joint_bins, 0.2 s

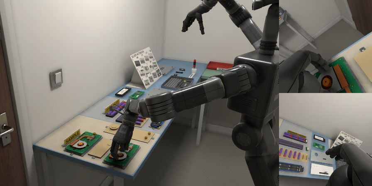R joints 128 15 -72 92 -88 108 -102, 371 7 551, 0 0 -100, 100 0 0, 96, tips 15 -12 123, 21 106 124, 4 106 125, -13 107 122, -28 104 102. L joints 64 70 -90 95 53 -95 145, 367 522 41, 5 2 -100, 38 -92 0, 42, tips 15 -20 124, 24 -75 124, 6 -79 125, -10 -43 56, -22 -42 51. Torso joints 386. Base. Camera -378 1147 725, 65 -66 -37, -70 -71 3

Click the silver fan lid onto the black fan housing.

128 128 128 128 128 128 128 255 128 128 128 128 128 128 128 128 128 128 128 128 128 128 128 127 128 128 128 128 129 128 73 128 128 128 128 128 128 128 128 128 128 128 128 128 128 128 128 128 128 128
